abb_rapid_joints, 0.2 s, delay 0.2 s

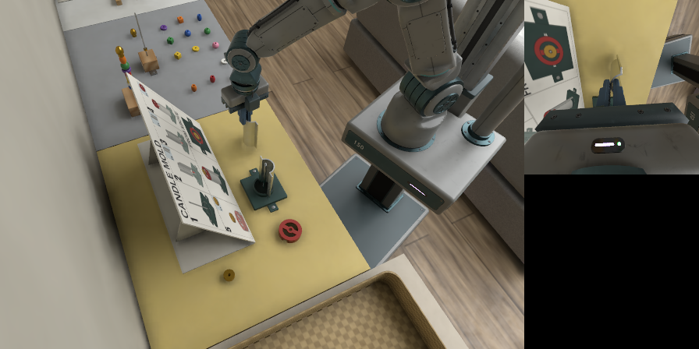R joints 20 26 -28 113 17 44 -136, 396 -309 123, 0 -1 -100, -98 20 0, 5. Torso joints 494. Camera 824 162 873, -38 -35 -85, -72 69 4
MoveAbsJ [19.6,26.5,-28.1,113.1,17.2,44.2,-135.8], vmax, fine, tool0;
g_MoveTo 4.7;
Set_torso [494.3];

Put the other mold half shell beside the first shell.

MoveAbsJ [11.4,25.2,-29.4,109.6,15.8,48.9,-123.0], vmax, fine, tool0;
g_MoveTo 0.1;
